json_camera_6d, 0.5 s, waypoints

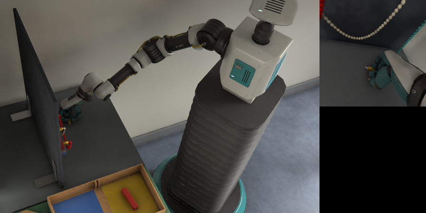R -411 68 2041, -8 87 49, -99 0 -16, 2, tips 18 33 107, 19 57 108, 6 45 63, -10 42 57, -22 42 51. Base. Camera 1681, 13 -62 -77
{"arm": {"position": [-0.411, 0.068, 2.041], "rotation": [0.143, 0.499, -0.855, -0.986, 0.001, -0.164], "gripper": 0.002, "thumb": [0.018, 0.033, 0.107], "index": [0.019, 0.057, 0.108], "middle": [0.006, 0.045, 0.063], "ring": [-0.010, 0.042, 0.057], "little": [-0.022, 0.042, 0.051]}, "base": [0.000, 0.000, 0.000]}

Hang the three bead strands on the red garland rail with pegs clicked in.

{"arm": {"position": [-0.405, 0.039, 1.969], "rotation": [-0.365, 0.436, -0.822, -0.913, -0.341, 0.225], "gripper": 0.000, "thumb": [0.019, 0.044, 0.101], "index": [0.021, 0.046, 0.102], "middle": [0.006, 0.045, 0.063], "ring": [-0.011, 0.043, 0.056], "little": [-0.021, 0.042, 0.051]}, "base": [0.000, 0.000, 0.000]}
